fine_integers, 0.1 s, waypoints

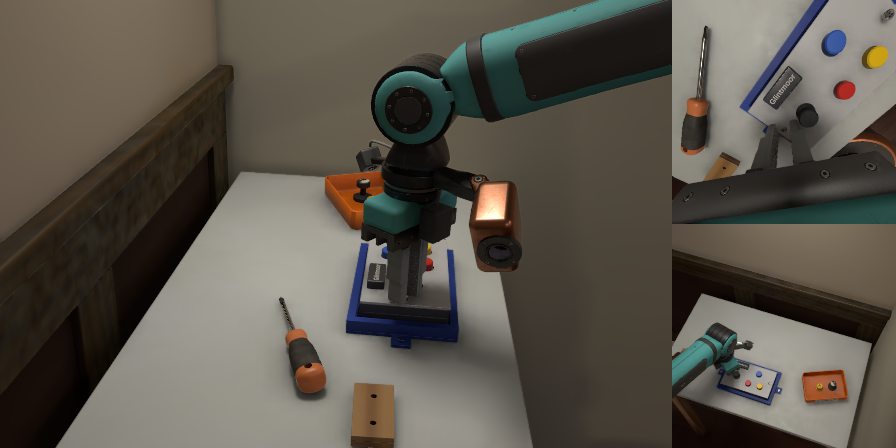R 697 36 53, 0 0 -100, -37 -93 0, 17. Camera 498 747 470, 34 -84 -42, -92 -39 3
69699,3557,5314,-30842,5925,47,1743

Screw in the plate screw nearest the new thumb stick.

69701,3562,5312,-30839,5975,53,43
